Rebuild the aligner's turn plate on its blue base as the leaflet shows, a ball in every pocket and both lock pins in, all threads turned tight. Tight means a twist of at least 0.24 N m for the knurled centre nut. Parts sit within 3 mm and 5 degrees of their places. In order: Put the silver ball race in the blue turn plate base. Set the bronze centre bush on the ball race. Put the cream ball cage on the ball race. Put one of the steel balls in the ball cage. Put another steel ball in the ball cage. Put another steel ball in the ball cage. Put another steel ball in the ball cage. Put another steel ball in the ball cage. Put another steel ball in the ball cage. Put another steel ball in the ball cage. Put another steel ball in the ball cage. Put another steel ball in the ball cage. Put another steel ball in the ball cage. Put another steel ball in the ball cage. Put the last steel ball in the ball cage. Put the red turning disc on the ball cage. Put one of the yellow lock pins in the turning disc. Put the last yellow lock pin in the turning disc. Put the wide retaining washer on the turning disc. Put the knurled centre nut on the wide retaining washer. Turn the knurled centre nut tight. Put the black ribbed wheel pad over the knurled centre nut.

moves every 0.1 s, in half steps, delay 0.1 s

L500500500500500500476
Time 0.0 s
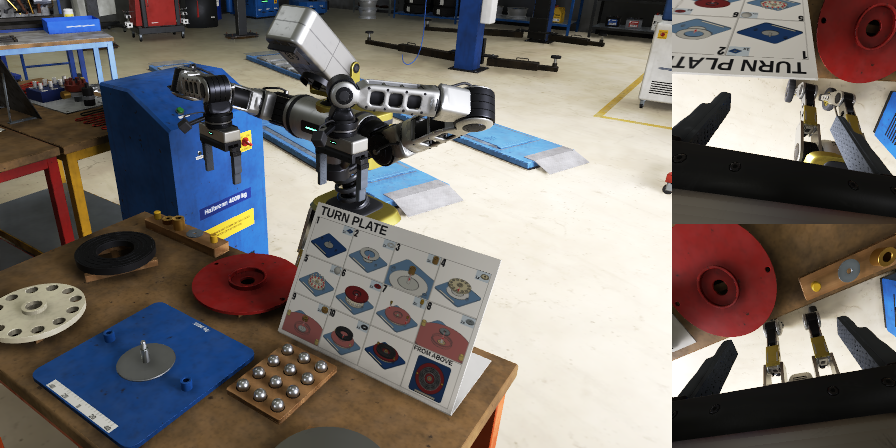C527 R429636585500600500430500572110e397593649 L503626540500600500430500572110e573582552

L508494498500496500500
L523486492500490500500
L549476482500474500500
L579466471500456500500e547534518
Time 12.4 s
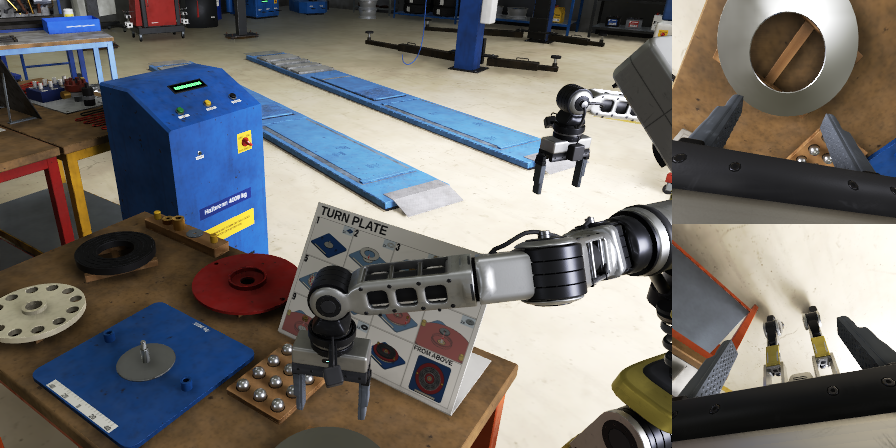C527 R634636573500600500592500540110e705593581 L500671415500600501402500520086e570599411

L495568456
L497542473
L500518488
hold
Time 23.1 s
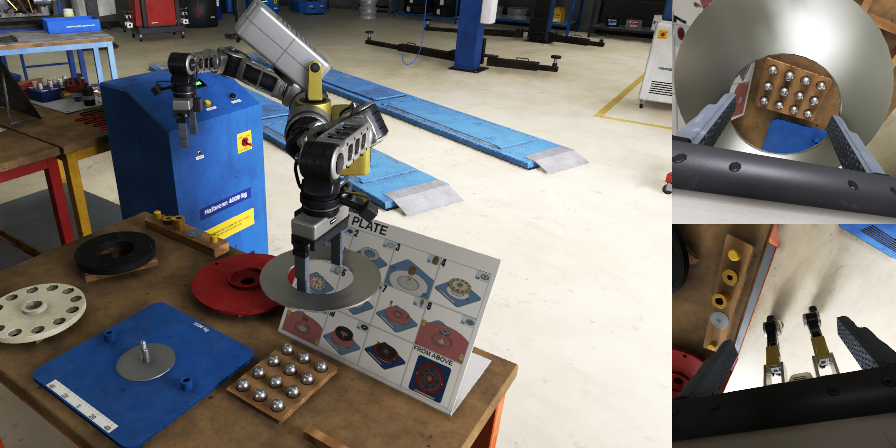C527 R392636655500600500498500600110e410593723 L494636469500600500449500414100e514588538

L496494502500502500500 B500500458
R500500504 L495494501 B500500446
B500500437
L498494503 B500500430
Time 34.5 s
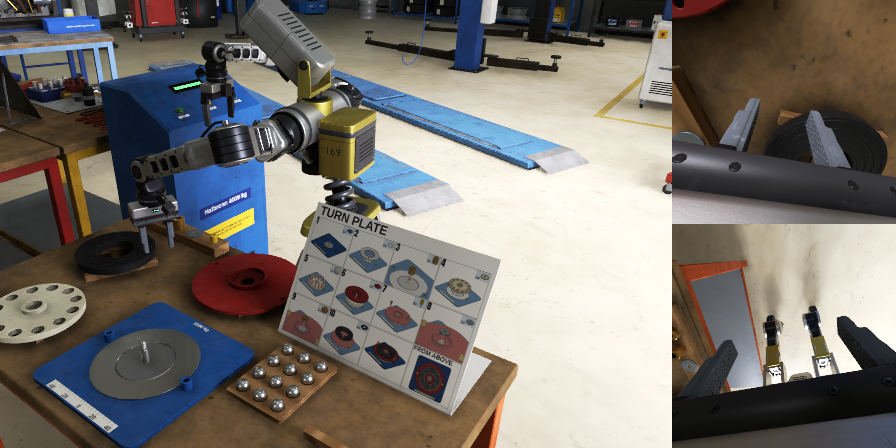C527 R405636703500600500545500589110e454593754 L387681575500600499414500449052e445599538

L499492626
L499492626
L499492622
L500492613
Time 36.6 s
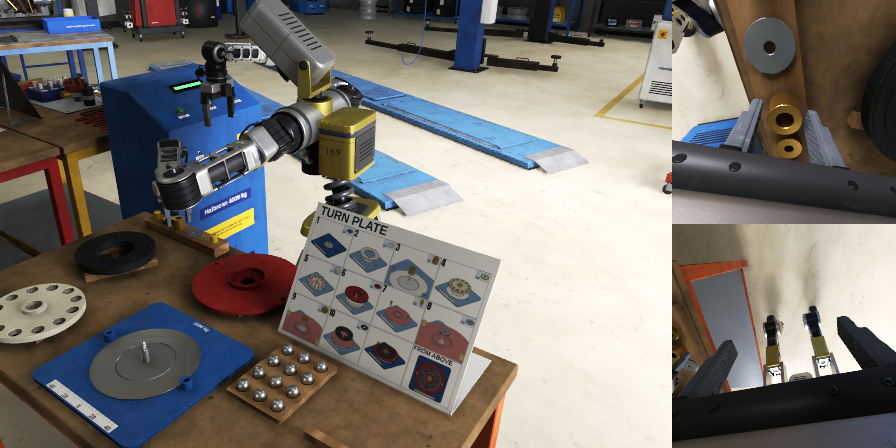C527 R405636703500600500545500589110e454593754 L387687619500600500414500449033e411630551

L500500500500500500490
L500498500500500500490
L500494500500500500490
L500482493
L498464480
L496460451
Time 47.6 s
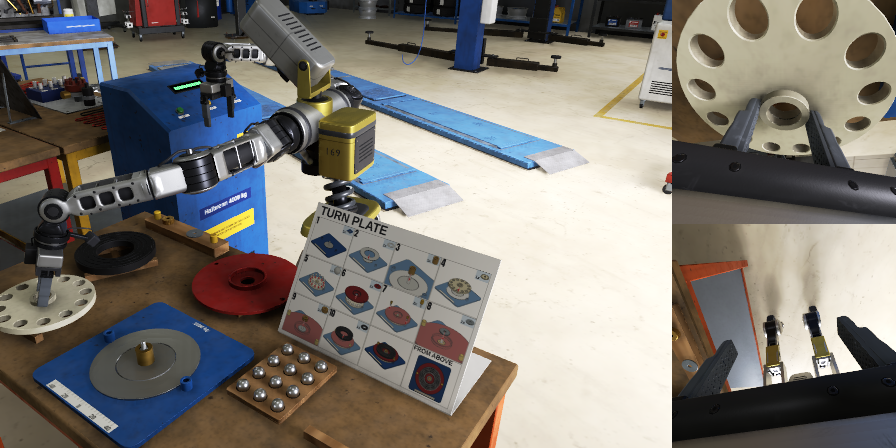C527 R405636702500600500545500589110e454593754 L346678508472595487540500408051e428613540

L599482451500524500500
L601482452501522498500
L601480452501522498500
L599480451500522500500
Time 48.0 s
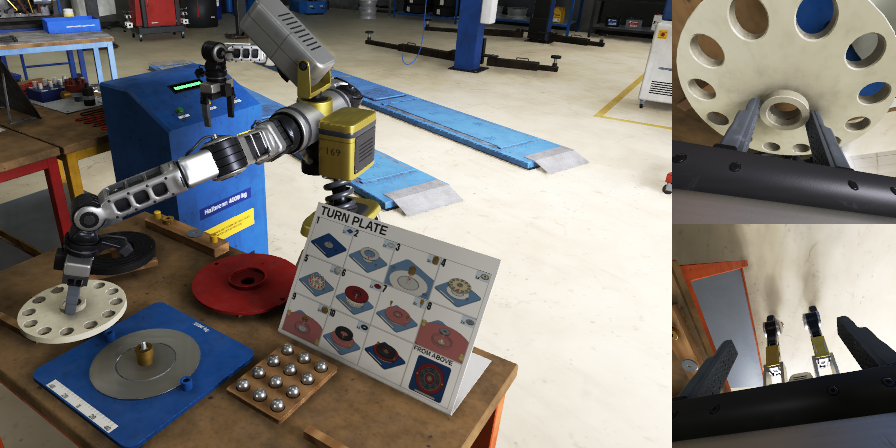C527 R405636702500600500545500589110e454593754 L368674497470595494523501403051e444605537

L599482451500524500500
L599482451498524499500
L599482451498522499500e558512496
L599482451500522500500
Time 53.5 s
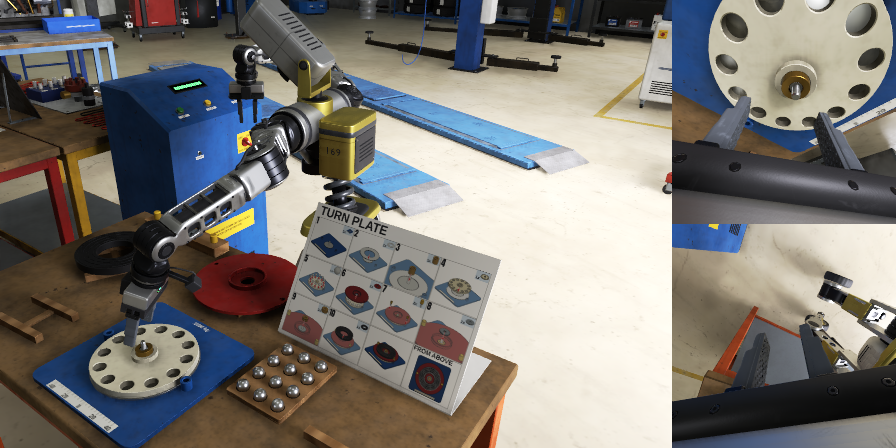C527 R427642722499600500600501500034e479593772 L402676483472596504486500401070e462609535

R565518560501598498500 L416496599495540485500
R566518561500598500500 L416498599495540485500
R566518561500598500500e596526518 L419498601495542485500e443498502
R566518561501598498500e594530512 L421498602494542487500e442508504
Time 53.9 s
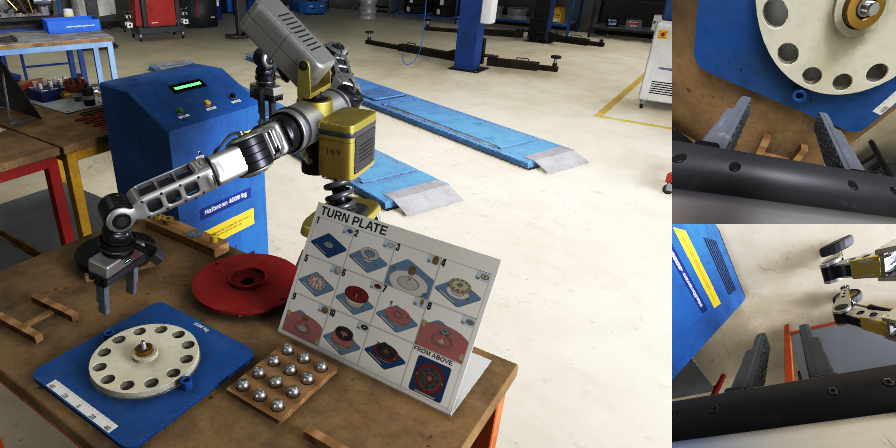C527 R441647735499600500574500433034e499598779 L384673503484599507459500409070e453603536

R566518558501598498500e593540507 L426496605493542489500
R566518558500598500500e592550500 L435496610493542489500
R566518561500598500500e592556493 L445496616493542492500
R566518561501596498500 L454496621494542494500
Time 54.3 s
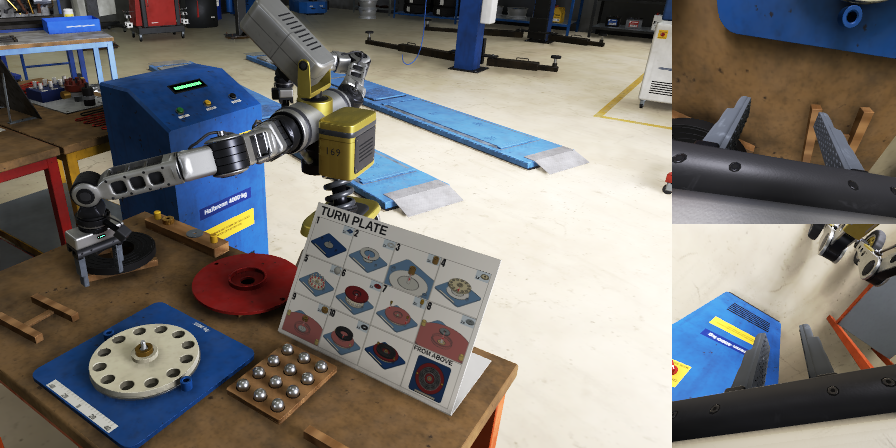C527 R457651750499600500501500400034e525610780 L367673529497600504429500429070e438606538

R566520561501596498500 L465496625495540497500
R566520561501598498500 L476496627497540498500
R566518561501598498500 L488496629498540499500
R565518560500598500500 L496496631498538499500
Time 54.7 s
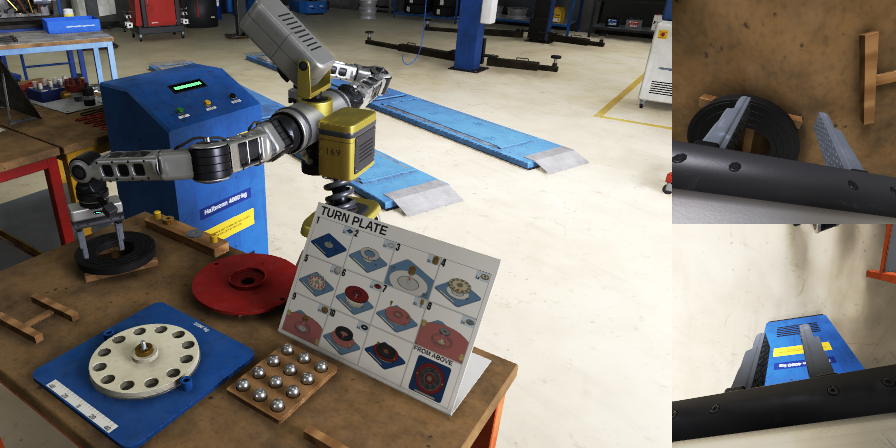C527 R470655761500600500441500419034e538620776 L361672553500600501413500451070e432609539

R565518560500598500500 L502494633500538500500
R565520560501596498500e559520458 L505492632500538500500
R566520561501596498500e555492456 L509484629500538500500
R566518561501596498500e559470453 L512474629501538498500
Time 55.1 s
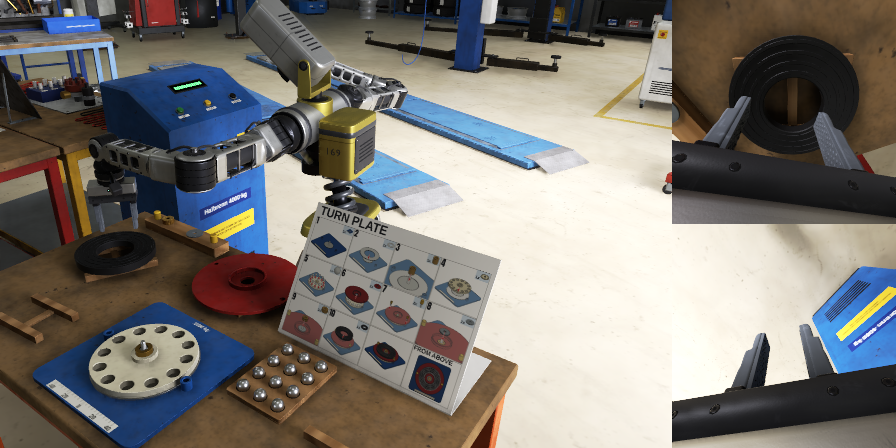C527 R486660776500600500401500488034e555628764 L361670585500600499402500481070e419620545

R563516559500594500500e547458458 L517460623503540499500
R557516553501586498500e539470465 L522450619502542501500
R543512541503564499500 L529438611500542500500e431522564
R526508527502540501500 L533430604501540498500e433496570
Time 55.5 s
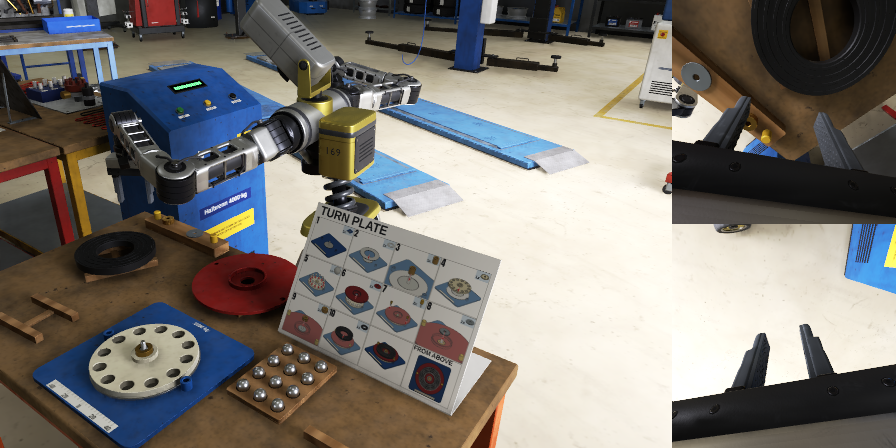C527 R499663788500600500415500552034e563622757 L366661612499600500401499512070e403628557

R512504511500518500500 L535418596501540498500e440464565
Re499506502 L538412591500540500500e446442566
R500498500500500500500 L540408587500538500500e458426566
L541408586500538500500e467418566
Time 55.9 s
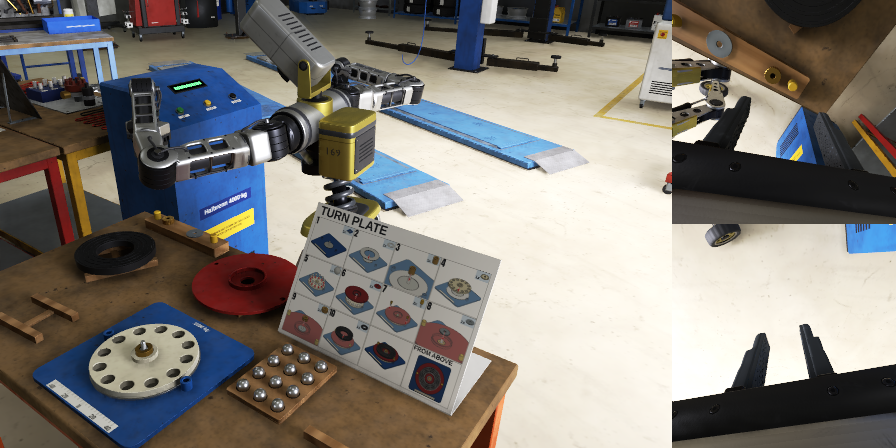C527 R501664790500600500422500563034e564622756 L373645630500600500407500537070e394621568

L538412582500536500500e476416569
L535418575501534498500e486424565
L526440556501524498500e495442550
L517462535500516500500e498464531
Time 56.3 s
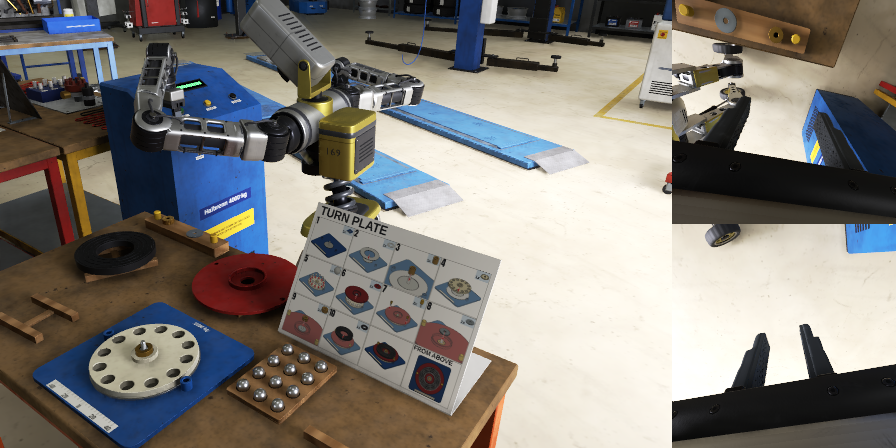C527 R502664790500600500422500563034e564622756 L381626647500600500421500561070e388603583

L507484516e499486513
Le501496503
L500500500
R500500500
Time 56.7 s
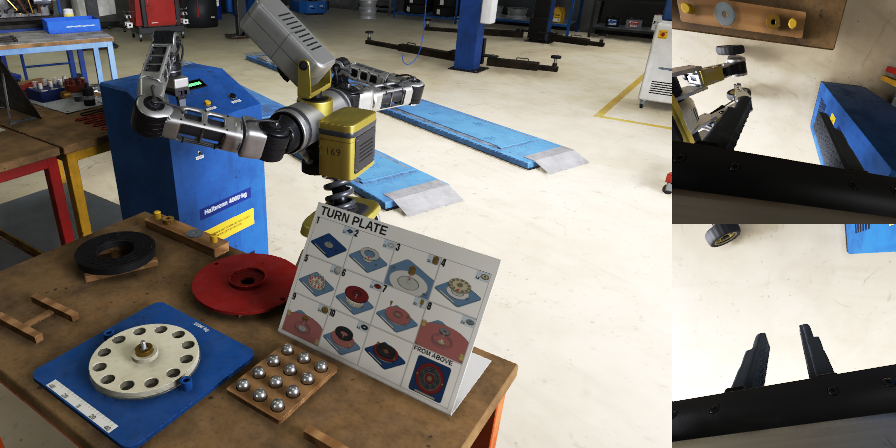C527 R502664790500600500422500562034e564622756 L383621652500600499425500566070e388598588

hold
hold
L497502501
hold
hold
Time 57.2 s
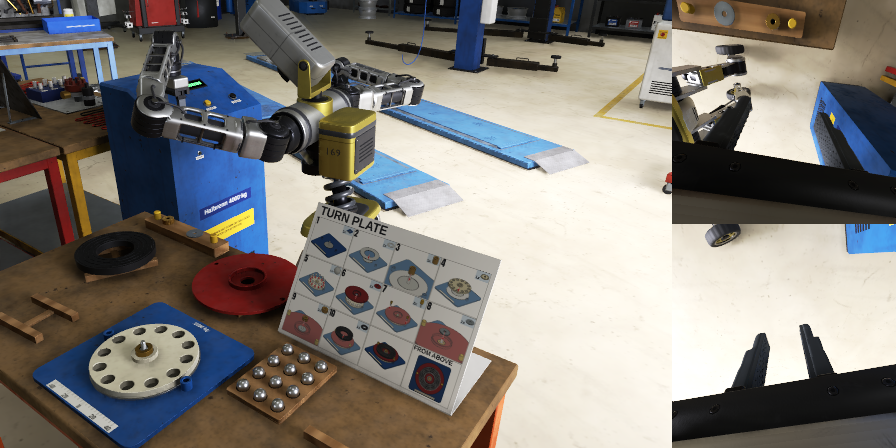C527 R502664790500600500422500562034e564622756 L383621652500600500425500566070e388598588

hold
B500500501
B500500504
B500500507
B500500512
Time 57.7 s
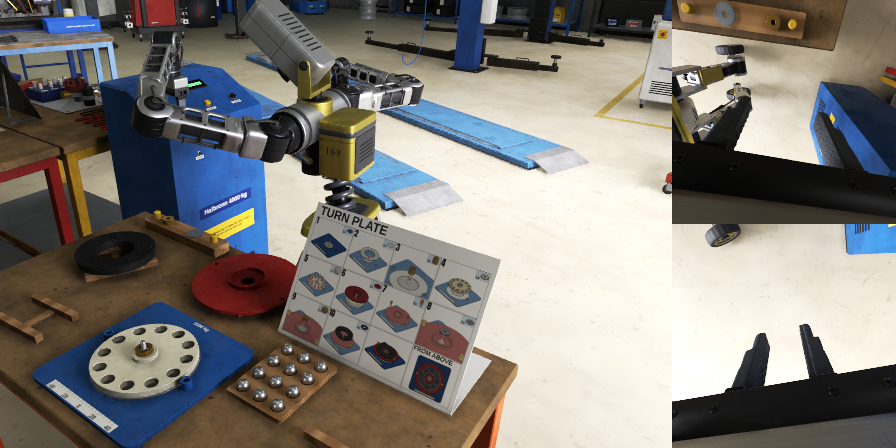C527 R500664790500600500421500562034e563622756 L383621651500600500425500566070e389598587

B500500516
B501500520
B501500524
L498500499 B501500528
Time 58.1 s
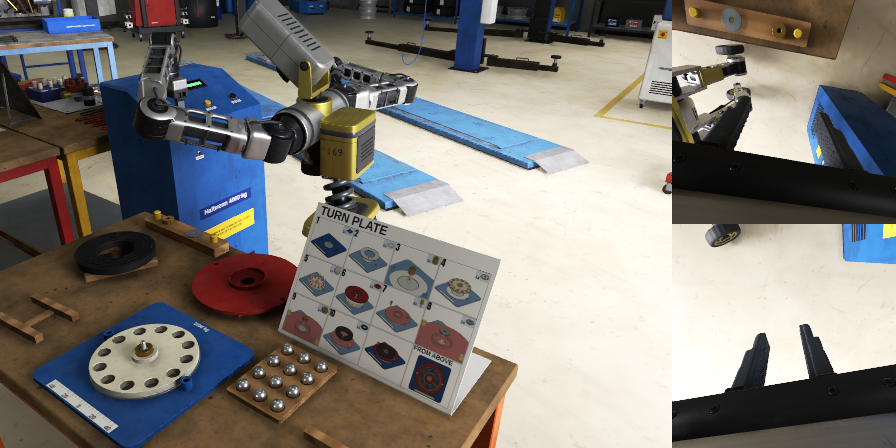C527 R492664791500600500418500557034e556622761 L383621645500600500421500561070e393598581

R498500499 B500500531
B500500535
B501500539
B501500543
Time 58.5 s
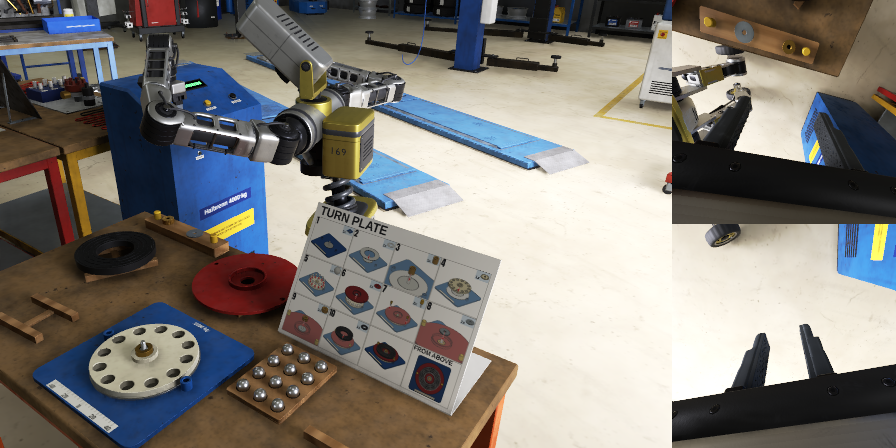C527 R479664790500600500413500549034e548622765 L384621635500600500416500554070e398598574

L500500500 B501500547
B501500550
B501500553
B501500556
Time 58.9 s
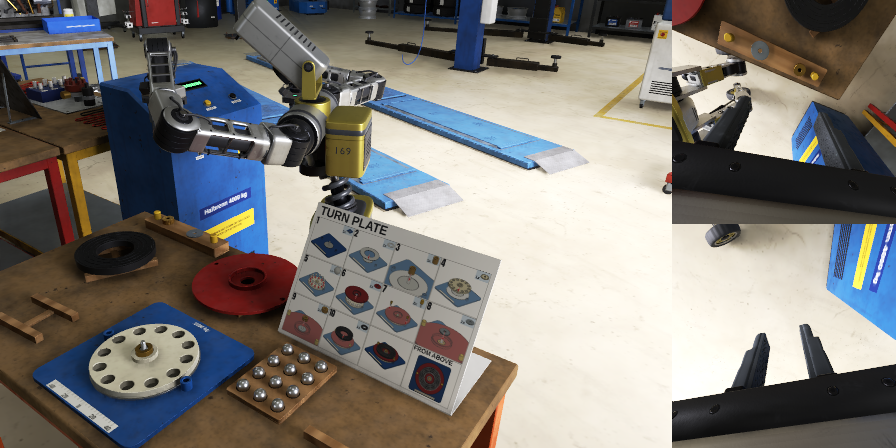C527 R457664786500600500406500534034e526622774 L388621618500600500408500539070e414598558

B501500559
R498500499 L501500498 B502500562
B502500565
B501500568
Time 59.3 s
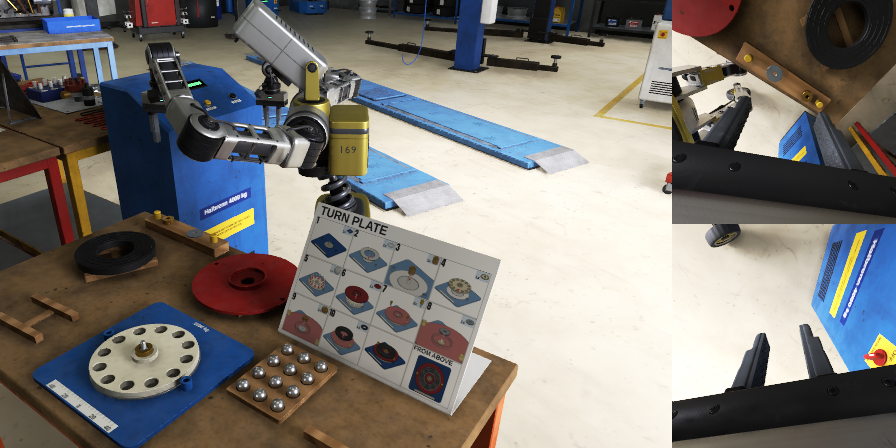C527 R435664779500600500402500519034e509622777 L395621601500600500403500524070e427598549

B501500571
B501500573
B502500575
B502500577
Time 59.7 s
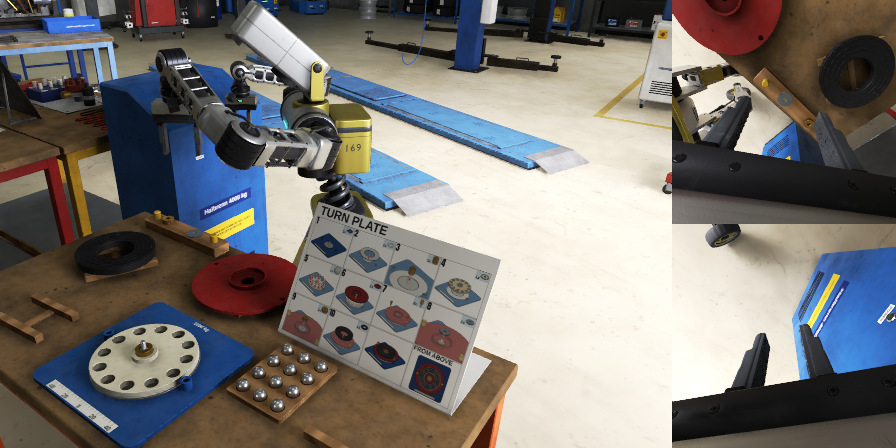C527 R406664761500600500400500495034e475622777 L410621579500600500400500500070e456599535

B502500579
B502501581
B502501582
B501500584
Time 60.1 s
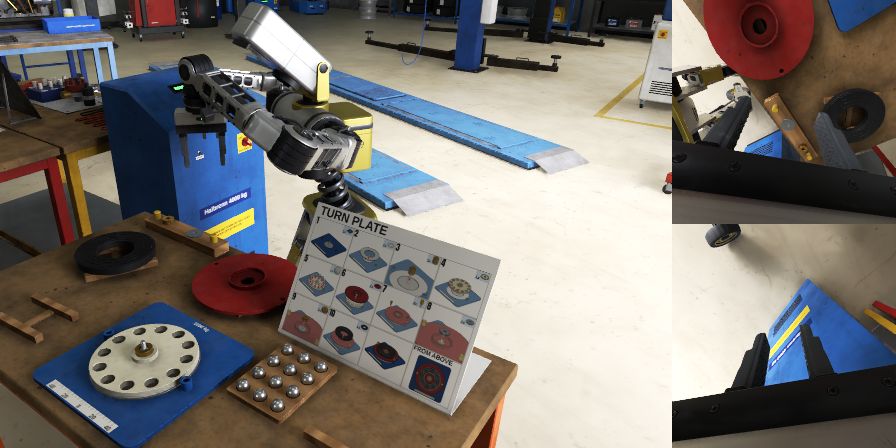C527 R384664740500600500404500474034e452622772 L426621564500600500402500479070e478599530

B501500585
B502500586
B502500587
B502500588
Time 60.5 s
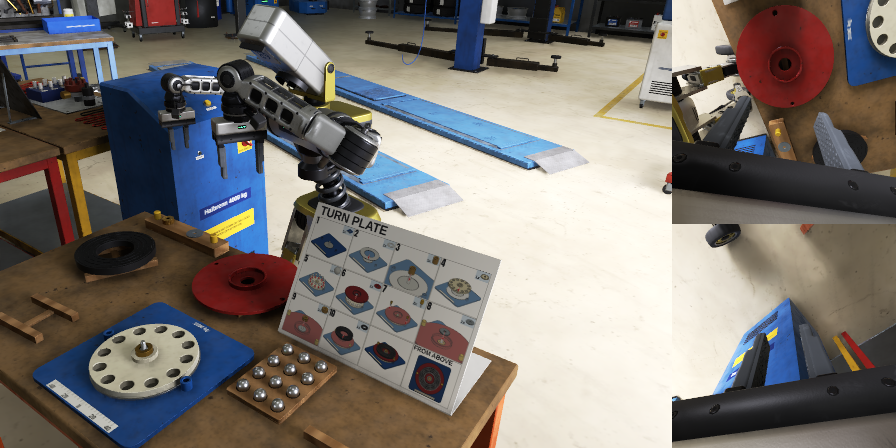C527 R365664710500600500413500450034e422622758 L451621550500600500411500454070e508599531

B502500588
B502500588
B502500588
B502500588
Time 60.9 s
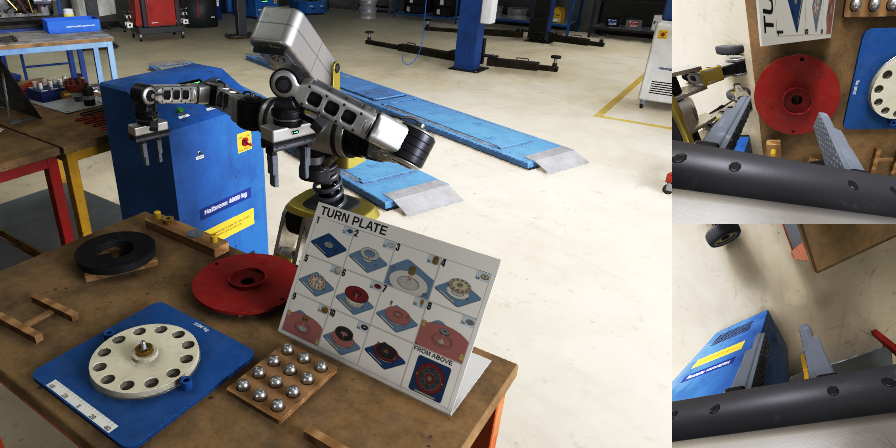C527 R353664674500600500430500429034e396622736 L478621543500600500426500433070e539599540

B501500588
B501501587
B502501586
B502500586
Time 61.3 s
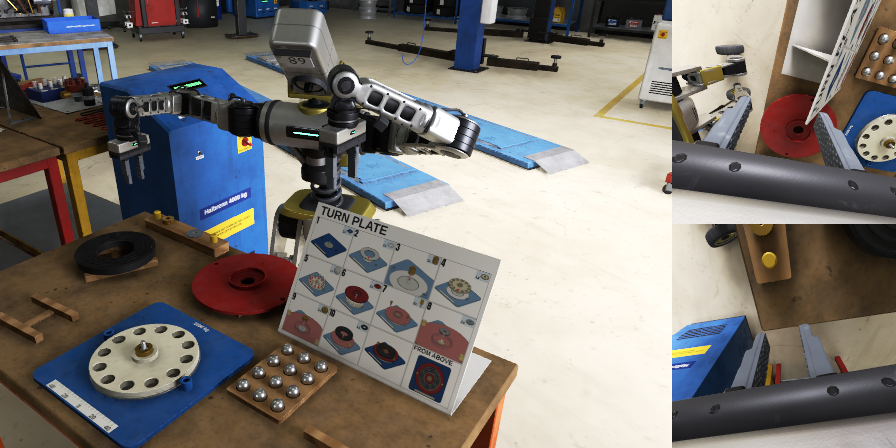C527 R352664638500600500451500413034e377622708 L507621543500600500446500416070e567599556

B502500585
B502500584
B502500582
B501500580
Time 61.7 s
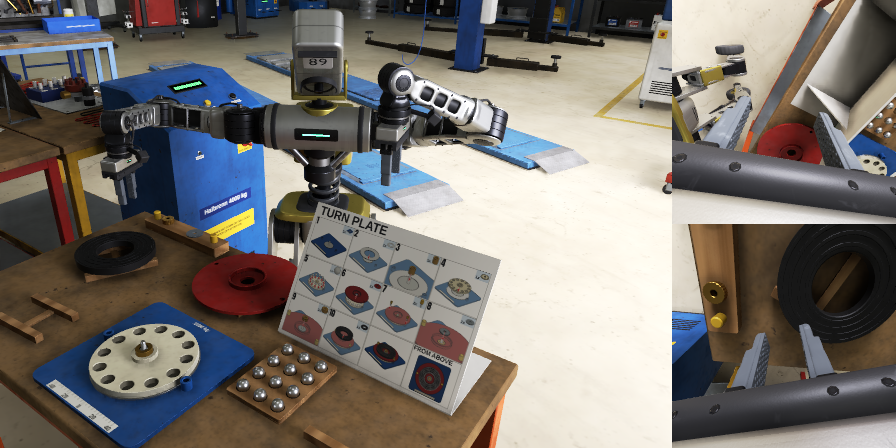C527 R361664598500600500477500403034e365622669 L537621552500600500473500404070e592599584

B501500579
B501500577
B502500575
B502500572
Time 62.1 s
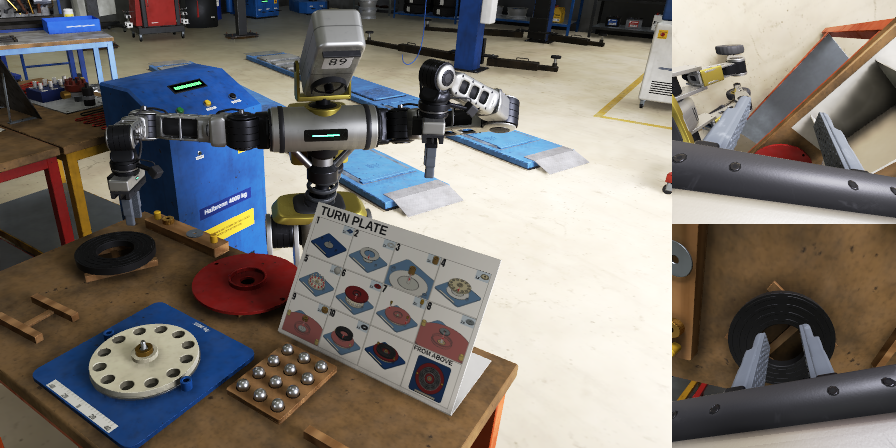C527 R374664573500600500498500400034e363622647 L556621563500600500493500400070e602599604

B502500570
B501500567
B501500565
B501500562
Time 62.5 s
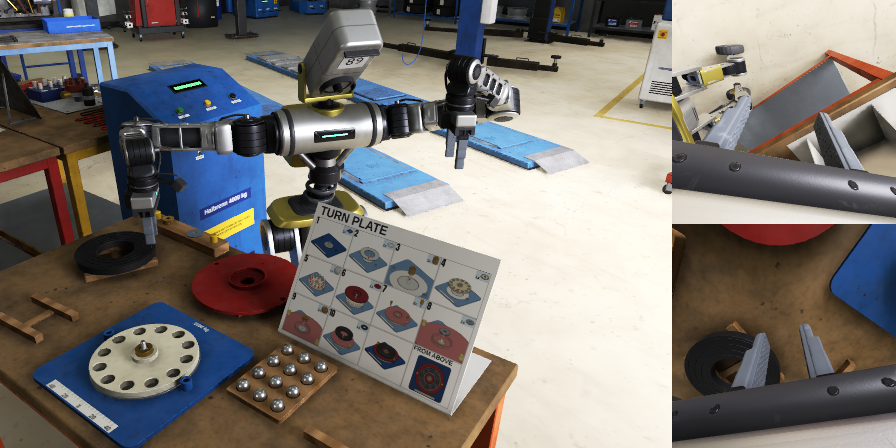C527 R393664551500600500519500402034e367622620 L573621579500600500514500401070e610599628

B501500559
B501500556
B501500552
B501500549
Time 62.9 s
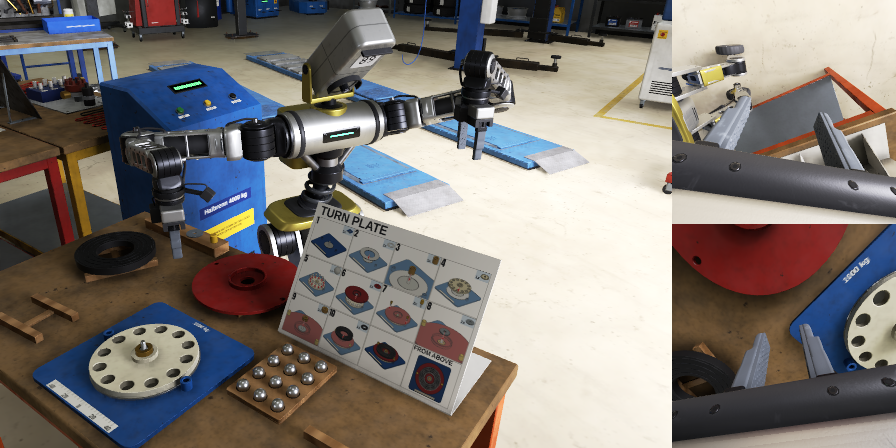C527 R412664535500600500536500407034e374622598 L584621594500600500531500405070e612599650

B501500546
B501500542
R497500501 B501500538
B501500535
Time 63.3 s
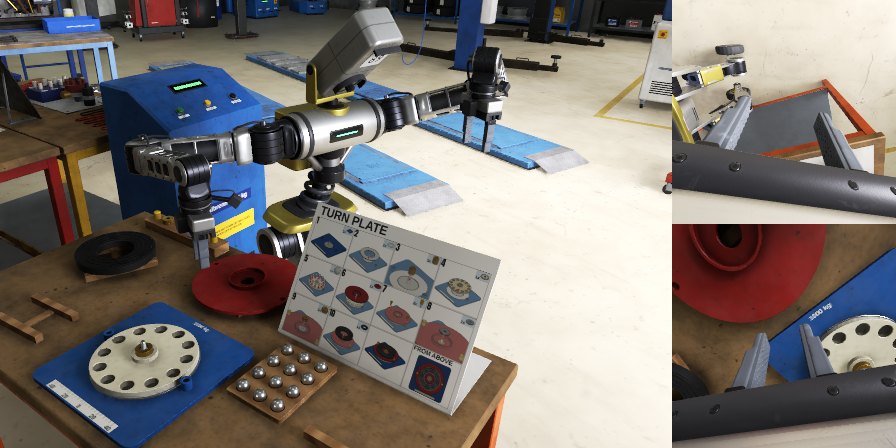C527 R428664525500600500548500412034e383622582 L590621607500600500543500410070e611599666

B501500531
L499500497 B501500527
B500500523
B500500519
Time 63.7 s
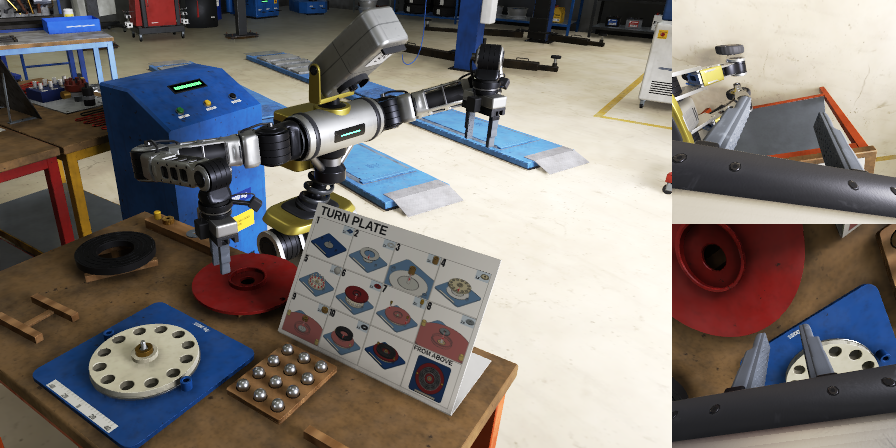C527 R440664520500600500556500417034e391622571 L594621616500600500552500414070e608598679

B500500515
B501500511
R500500500 B500500507
B500500503
